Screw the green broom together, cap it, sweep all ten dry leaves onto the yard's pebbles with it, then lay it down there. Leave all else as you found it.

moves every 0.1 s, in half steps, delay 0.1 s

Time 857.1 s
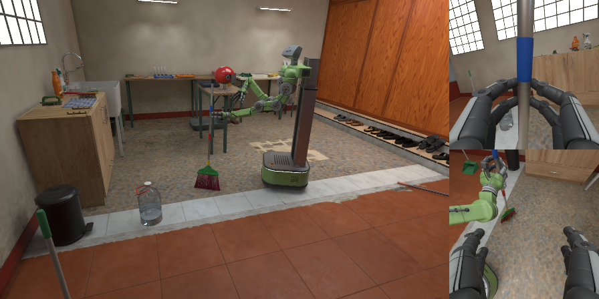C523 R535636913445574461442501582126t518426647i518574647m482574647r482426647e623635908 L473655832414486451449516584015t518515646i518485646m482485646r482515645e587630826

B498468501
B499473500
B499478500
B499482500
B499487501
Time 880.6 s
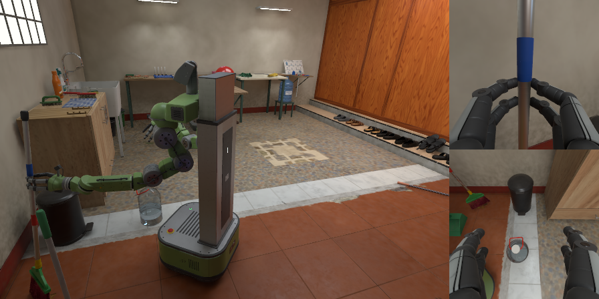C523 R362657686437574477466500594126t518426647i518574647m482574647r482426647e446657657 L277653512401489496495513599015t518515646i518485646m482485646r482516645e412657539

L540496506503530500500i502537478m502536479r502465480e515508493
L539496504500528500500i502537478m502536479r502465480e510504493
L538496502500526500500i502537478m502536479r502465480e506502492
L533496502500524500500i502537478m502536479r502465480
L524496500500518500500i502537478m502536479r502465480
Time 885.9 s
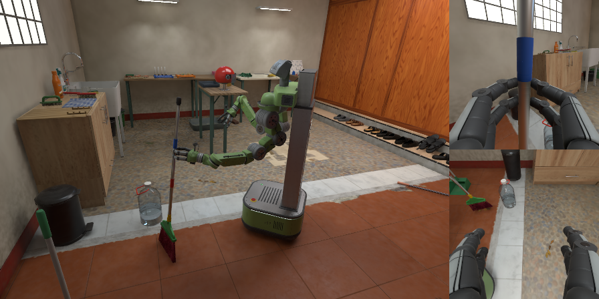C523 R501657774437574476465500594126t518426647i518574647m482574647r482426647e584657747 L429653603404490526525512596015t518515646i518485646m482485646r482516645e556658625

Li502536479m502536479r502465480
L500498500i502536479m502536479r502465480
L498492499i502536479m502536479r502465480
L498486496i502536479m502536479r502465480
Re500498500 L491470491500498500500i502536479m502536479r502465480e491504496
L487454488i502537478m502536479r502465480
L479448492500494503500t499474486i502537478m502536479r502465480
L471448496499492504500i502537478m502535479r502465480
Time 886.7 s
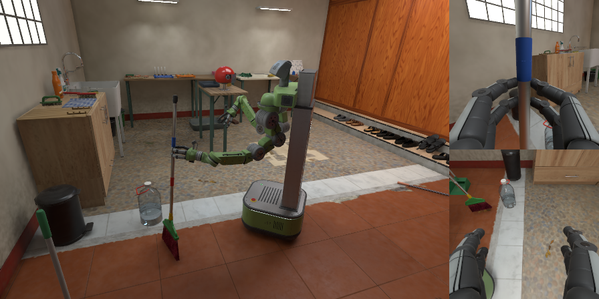C523 R501657774437574476465500594126t518426647i518574647m482574647r482426647e584657747 L427648601404491525524511596015t518515646i518484646m482485646r482516645e554658624

L454464509498484503500i502537478m502536479r502465480
L436474523498476503500i502537478m502536479r502465480
L423488536499468502500i502537478m502536479r502465480
L415494543499466502500i502537478m502536479r502465480
L412496548496464502500i502537478m502536479r502465480
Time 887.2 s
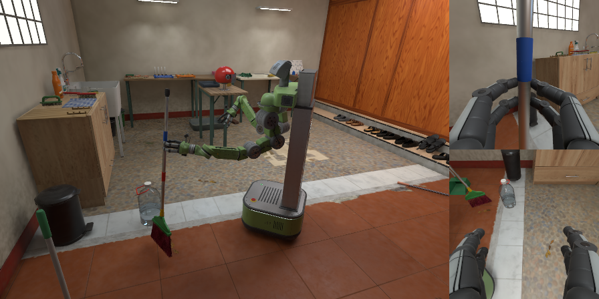C523 R501657774437574476465500594126t518426647i518574647m482574647r482426647e584657747 L413641604401490509508512599015t518515646i518485646m482485646r482516645e547655625

L411496549496464502500i502537478m502536479r502465480
L418492549497462505500i502537478m502536479r502465480
L428492549498464503500t500474486i502537478m502536479r502465480e417450537
L463492552497464500500i501537478m502536479r502465480e441468541
L502490556500466500500i501537478m501536479r501465480e476484544
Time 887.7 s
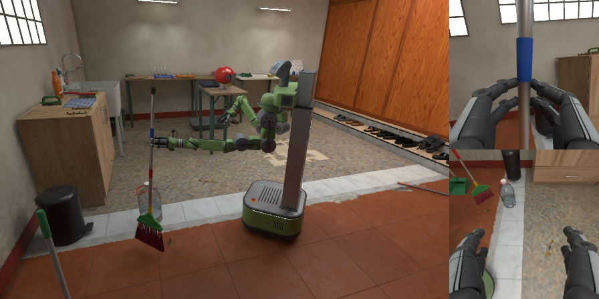C523 R500657774437574476465500594126t518426647i518574647m482574647r482426647e584657747 L391640615403487478477513596015t518515646i518485646m482485646r482516645e529644632

L544490559501466498500i501537478m501536479r501465480e510504544
L570486557501468498500i501537478m501536479r501465479
L581484558501468498500i501537478m501536479r501465480
L584482558503468500500i501537478m501536479r501465480
L582484557503468500500i501537478m501536479r501465480
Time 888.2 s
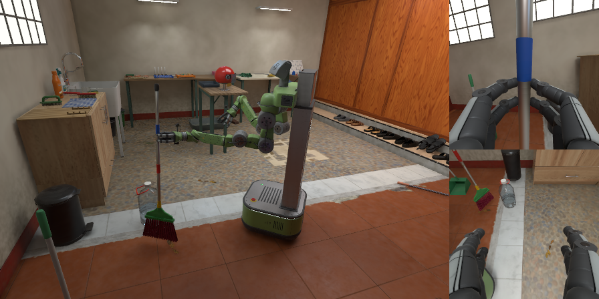C523 R501657774437574476465500594126t518426647i518574647m482574647r482426647e584657747 L401638628413489451450512586015t518515646i518484646m482485646r482516645e531642642

L579486554503470500500i501537478m501536479r501465480
L563488545500476500500i501537478m501536479r501465480
L545490530500482500500i501537478m501536479r501465480
L524492515i501537478m501536479r501465480
L511494505i501537478m501536479r501465480
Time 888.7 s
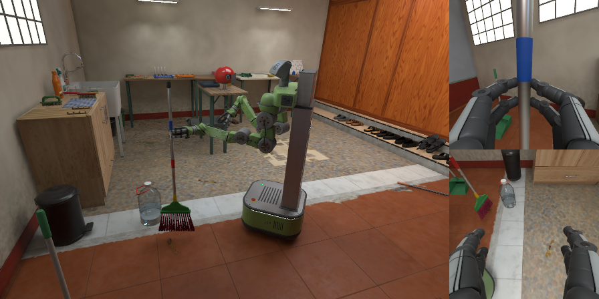C523 R501657774437574476465500594126t518426647i518574647m482574647r482426647e584657747 L419635640426491433433510573015t518515646i518485646m482485646r482516645e535641649

Li501537478m501536479r501465480
hold
hold
hold
L501496498
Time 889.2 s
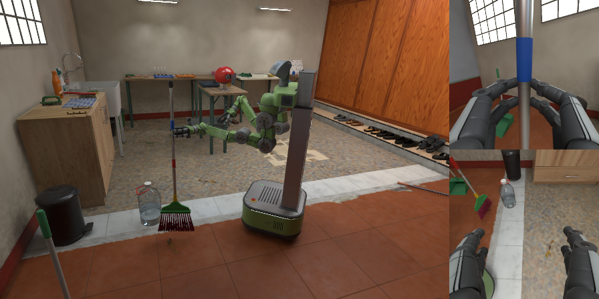C523 R501657774437574476465500594126t518426647i518574647m482574647r482426647e584657747 L420635641427491432431510572015t518515646i518484646m482485646r482516645e535641650

hold
hold
hold
L501496498
hold
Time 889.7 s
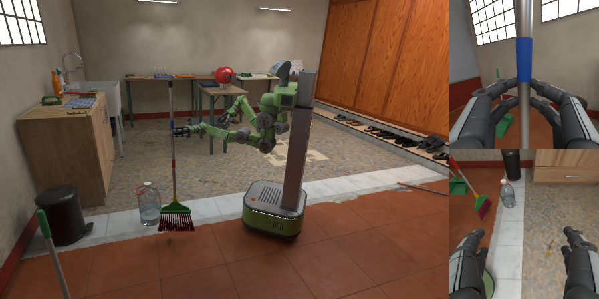C523 R501657774437574476465500594126t518426647i518574647m482574647r482426647e584657747 L420635641427491432431510572015t518515646i518484646m482485646r482516645e535641650

hold
hold
hold
hold
hold
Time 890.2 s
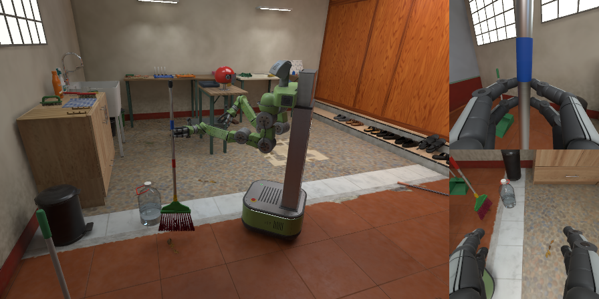C523 R501657774437574476465500594126t518426647i518574647m482574647r482426647e584657747 L420635641427491432431510572015t518515646i518484646m482485646r482516645e535641650

hold
hold
hold
hold
hold
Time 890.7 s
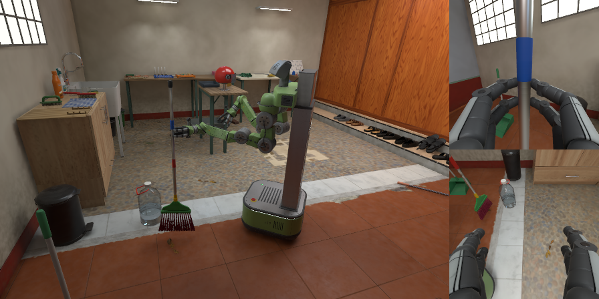C523 R501657774437574476465500594126t518426647i518574647m482574647r482426647e584657747 L420635641427491432431510572015t518515646i518484646m482485646r482516645e535641650

hold
hold
hold
hold
hold
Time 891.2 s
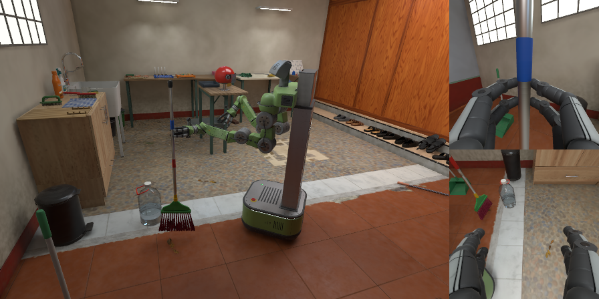C523 R501657774437574476465500594126t518426647i518574647m482574647r482426647e584657747 L420635641427491432431510572015t518515646i518484646m482485646r482516645e535641650

hold
B500500502
B502500509
B504500520
B506499531
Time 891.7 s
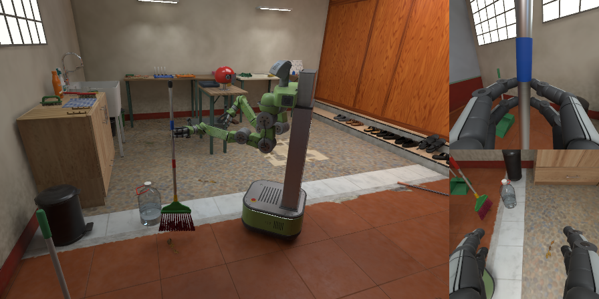C523 R499657773438574475464500593126t518426647i518574647m482574647r482426647e583657747 L420635638428491431430510571015t518515646i518484646m482485646r482516645e535641649

B508499542
L501498498497498500500 B510499551
B511500559
B512499566
B513499573
